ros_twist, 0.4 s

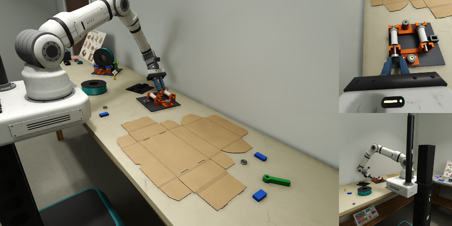R 629 79 860, -8 -71 -70, -99 10 1, 21. Base. Camera -55 -822 1294, 57 68 -46, 78 -62 5

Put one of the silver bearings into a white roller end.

twist: {linear: {x: -0.002, y: -0.022, z: -0.001}, angular: {x: 0.00, y: 0.00, z: 0.00}}
gripper: {position: 0.000}
cmd_vel: {linear: {x: 0.000, y: 0.000}, angular: {z: 0.000}}
